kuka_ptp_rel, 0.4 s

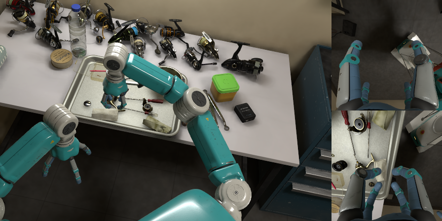R joints 117 40 -58 58 93 -116 -51, 597 -154 117, 0 -1 -100, -14 99 -1, 35, tips 0 -25 123, 24 0 123, 0 24 123, -24 0 123. L joints 117 45 -58 93 -72 109 -11, 471 91 101, 0 0 -100, 0 -100 0, 126, tips 0 73 123, 73 0 123, 0 -73 123, -73 0 123. Torso joints 131. Camera -105 295 1097, 45 -46 -77, -58 -80 13

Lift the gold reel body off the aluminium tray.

R: PTP_REL {A1 -0.04, A2 -0.33, A3 -0.18, A4 -0.46, A5 -0.30, A6 0.41, A7 -0.30}
R: GRIP(35.6)
L: PTP_REL {A1 0.13, A2 0.04, A3 0.03, A4 0.09, A5 0.12, A6 0.02, A7 0.13}
